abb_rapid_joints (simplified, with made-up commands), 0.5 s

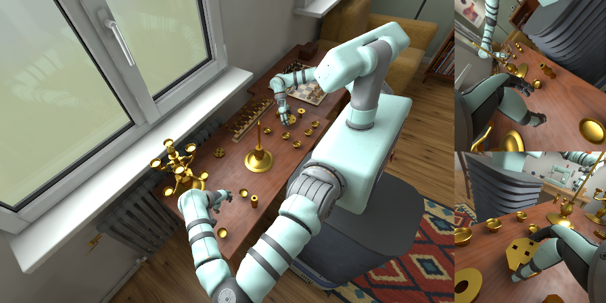R joints 55 63 -58 82 -98 111 70, 410 -283 45, -44 -14 -89, -29 96 0, 70, tips 11 -3 105, 19 80 106, 5 80 106. L joints -2 85 2 120 138 -80 -47, 342 334 122, -1 0 -100, 1 100 0, 48, tips 12 -9 104, 20 -70 105, 6 -69 105. Torso joints 199. Base. Camera 37 536 909, 46 -41 -79, -76 -64 -11
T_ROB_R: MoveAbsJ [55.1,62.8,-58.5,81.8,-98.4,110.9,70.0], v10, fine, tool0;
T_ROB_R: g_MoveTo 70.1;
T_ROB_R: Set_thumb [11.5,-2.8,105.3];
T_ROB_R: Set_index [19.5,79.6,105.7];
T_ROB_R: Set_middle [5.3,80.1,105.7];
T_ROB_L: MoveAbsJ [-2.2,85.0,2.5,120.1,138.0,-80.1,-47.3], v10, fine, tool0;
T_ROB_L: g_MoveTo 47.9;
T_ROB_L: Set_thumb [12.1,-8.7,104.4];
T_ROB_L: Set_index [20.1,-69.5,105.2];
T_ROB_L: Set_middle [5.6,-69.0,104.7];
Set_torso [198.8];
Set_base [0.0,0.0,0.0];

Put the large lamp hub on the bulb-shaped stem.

T_ROB_R: MoveAbsJ [56.6,63.6,-56.3,86.5,-97.3,111.3,76.2], v80, fine, tool0;
T_ROB_R: g_MoveTo 55.4;
T_ROB_R: Set_thumb [14.5,14.2,107.3];
T_ROB_R: Set_index [18.9,69.1,106.6];
T_ROB_R: Set_middle [5.4,69.4,105.3];
T_ROB_L: MoveAbsJ [-2.4,85.0,2.5,120.1,138.0,-80.2,-47.4], v10, fine, tool0;
T_ROB_L: g_MoveTo 47.7;
T_ROB_L: Set_index [20.2,-69.3,104.7];
T_ROB_L: Set_middle [5.5,-68.9,104.6];
Set_base [0.1,0.0,0.0];
